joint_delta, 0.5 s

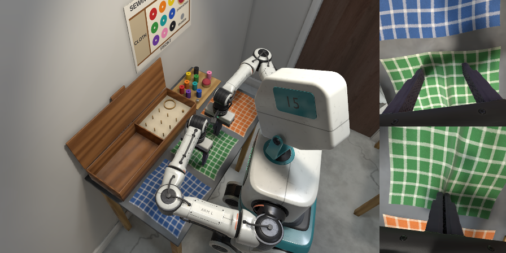R joints 97 62 -92 135 -85 91 -2, 318 -221 13, 0 0 -100, 97 -24 0, 2. L joints 91 5 -85 98 91 -95 -11, 367 -50 22, 0 0 -100, 97 -24 0, 78. Torso joints 204. Base. Camera 202 528 1107, 19 -55 -81, -94 -34 1

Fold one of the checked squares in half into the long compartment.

R498500498500496498499503 L494498485501492514503500 T501
